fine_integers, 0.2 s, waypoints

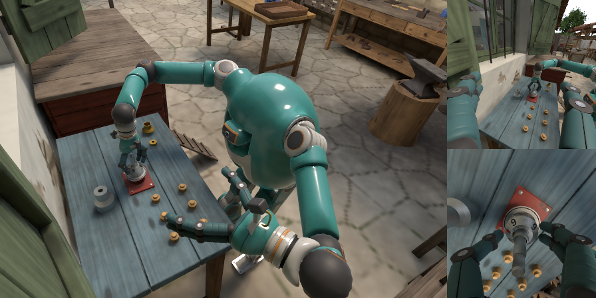R 510 -137 93, 3 1 -100, -82 -57 -3, 59, tips 0 -39 146, 12 38 147, -12 38 147. L 471 359 452, 35 -93 -7, -93 -36 2, 126, tips 0 75 145, 12 -74 147, -12 -74 147. Base. Camera 612 625 852, -41 -61 -68, -86 51 6
50998,-13695,9328,-27602,14449,-300,5929,0,-3867,14552,1152,3782,14669,-1151,3763,14654,47101,35869,45176,15347,-10385,14190,12610,0,7515,14544,1152,-7409,14652,-1151,-7409,14652,0,0,0

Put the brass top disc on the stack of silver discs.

50965,-13747,12329,-27600,14447,-298,5968,0,-3859,14559,1152,3823,14672,-1151,3740,14660,47109,35895,45202,15346,-10387,14192,12610,0,7516,14543,1151,-7410,14652,-1152,-7410,14652,0,-1,0
